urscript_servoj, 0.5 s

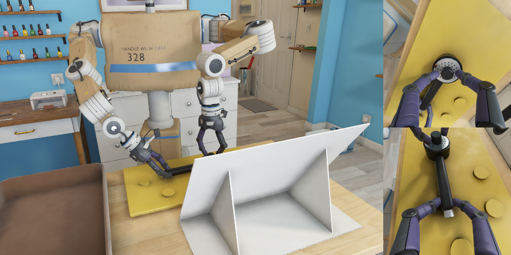R joints 64 -8 -71 26 -62 8 106, 438 61 28, -7 65 -76, 99 12 0, 19, tips 0 -19 145, 0 17 146. L joints 90 25 -108 95 -72 -3 30, 388 209 63, 0 0 -100, 64 77 0, 32, tips 0 25 146, 0 -24 147. Torso joints 553. Base. Camera 1210 140 501, -92 1 -38, 2 100 -4
servoj([1.1245, -0.1381, -1.2335, 0.4572, -1.0781, 0.1409, 1.8477]) # right
rq_move(217) # right
set_thumb([0.000, -0.019, 0.145]) # right
set_index([0.000, 0.017, 0.146]) # right
servoj([1.5681, 0.4288, -1.8853, 1.6560, -1.2538, -0.0451, 0.5246]) # left
rq_move(190) # left
set_thumb([0.000, 0.025, 0.146]) # left
set_index([0.000, -0.024, 0.147]) # left
set_torso([0.553])
set_base([0.000, 0.000, 0.0000])

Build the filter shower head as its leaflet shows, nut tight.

servoj([1.1215, -0.1410, -1.2372, 0.4502, -1.0718, 0.1397, 1.8480]) # right
rq_move(246) # right
set_thumb([0.000, 0.003, 0.135]) # right
set_index([0.000, -0.016, 0.129]) # right
servoj([1.5669, 0.4314, -1.8828, 1.6513, -1.2526, -0.0411, 0.5276]) # left
rq_move(218) # left
set_thumb([0.000, 0.017, 0.146]) # left
set_index([0.000, -0.019, 0.147]) # left
set_base([0.000, 0.000, -0.0002])
